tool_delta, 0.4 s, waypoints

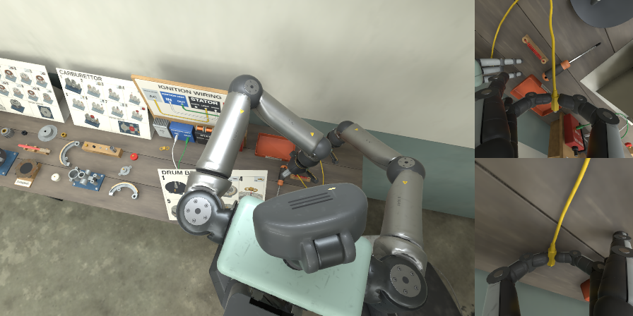R 394 1205 521, -13 99 10, -85 -6 -52, 7, tips 0 -16 128, 23 94 137, 0 8 129, -23 90 139. L 233 1043 376, -5 99 14, -82 4 -58, 7, tips 0 15 128, 23 -78 145, 0 -10 131, -23 -78 145. Base. Camera 1208, 0 93 38, 100 0 0

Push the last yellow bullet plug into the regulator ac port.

R514489501501500500493t500509495i500495503m500485492r500490506 L501499500500500500493t500496498i500500500m500507496r500500500 B500499500
